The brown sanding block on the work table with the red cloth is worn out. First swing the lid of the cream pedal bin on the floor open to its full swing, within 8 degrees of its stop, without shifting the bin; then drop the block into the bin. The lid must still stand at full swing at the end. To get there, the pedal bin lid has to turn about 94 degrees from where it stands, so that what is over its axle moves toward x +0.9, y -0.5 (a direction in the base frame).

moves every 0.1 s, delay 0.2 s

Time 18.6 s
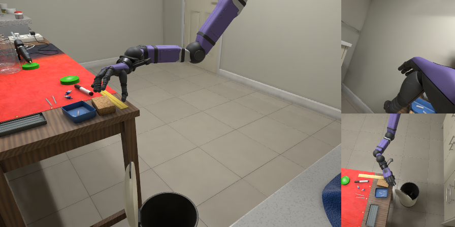C528 R451579436502570428447440440087t516497622i521599621m504599623r488599620l472598600e528568528

R469498546502502481500t500504500m500499500
R469499547504502482500t500509501i500497501m500497500r500498500l500498501
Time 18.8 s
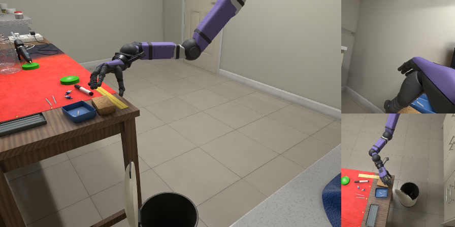C528 R447578444510568427439447442085t516497622i521597621m504598623r488598620l472597601e523565531

R471499544504502483500t500503500i500498500m500499500
R475499538503502486500t500507500i500495501m500496500
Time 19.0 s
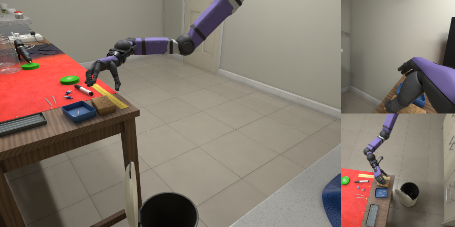C528 R440578453518567428431456442082t515500622i521597621m504597623r488597620l472596601e516560535

R481499529502501489500t500497499i500499500m500499500
R487500520502501492500
